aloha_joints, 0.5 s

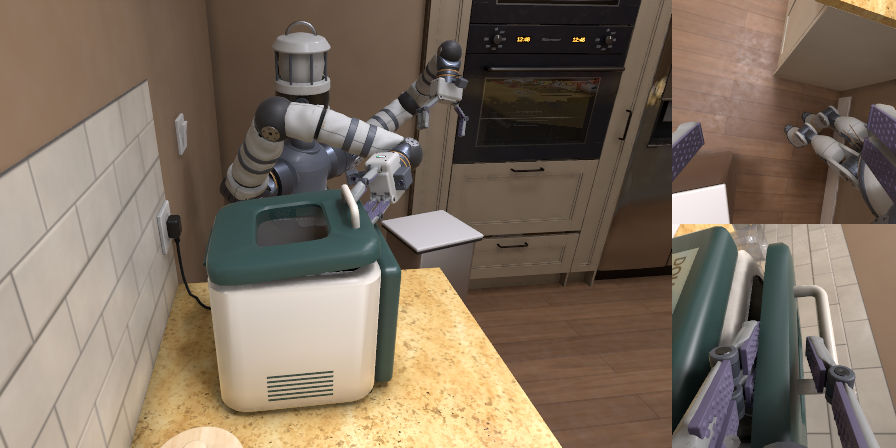R joints 157 16 33 86 -106 -109 34, 466 -381 275, 16 -98 -14, -17 -17 97, 38. L joints -19 117 -101 93 134 105 11, 315 271 254, 19 -39 -90, -56 -80 23, 120. Torso joints 427. Camera 857 -973 578, -54 73 -42, 80 60 1
[-0.334, 2.035, -1.766, 1.625, 2.331, 1.832, 0.200, 1.00, 2.736, 0.278, 0.583, 1.509, -1.855, -1.903, 0.586, 0.32, 0.427]

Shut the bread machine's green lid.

[-0.331, 2.034, -1.765, 1.625, 2.332, 1.834, 0.200, 1.00, 2.728, 0.068, 0.524, 1.381, -1.676, -1.866, 0.585, 0.45, 0.426]
